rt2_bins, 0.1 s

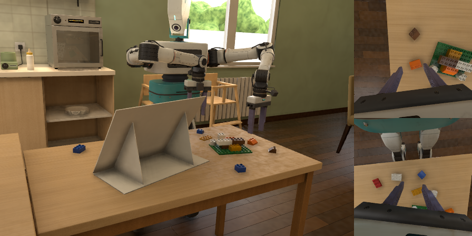R 290 -3 118, 0 0 -100, 22 98 0, 62. L 509 205 71, 0 0 -100, 20 -98 0, 72. Base. Camera 1562 -798 482, -85 46 -26, 46 88 4

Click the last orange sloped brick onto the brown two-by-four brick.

0 128 128 128 128 128 128 131 127 126 125 128 128 137 111 128 128 128
